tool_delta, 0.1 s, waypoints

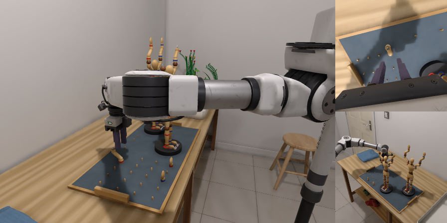R -175 384 701, 2 100 0, 32 -1 95, 32. Base. Camera 486, 0 34 94, 100 -1 0

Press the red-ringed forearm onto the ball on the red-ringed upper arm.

R500500500500500500500 B500500500
